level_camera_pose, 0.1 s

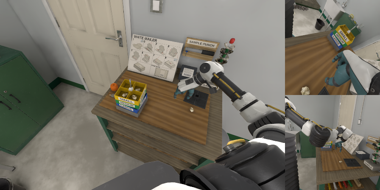R 229 575 481, 1 100 7, -100 1 4, 39, tips 15 10 125, 15 84 126, 7 43 74, -10 40 66, -21 39 60. Base. Head -24 49. Camera 694, 0 76 65, 100 0 0
R557644370501600507400501504039t500500500i500500500m500500500r500500500l500500500 B500500500 E500500

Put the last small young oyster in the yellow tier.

R572652368502600500401502513039r500500499
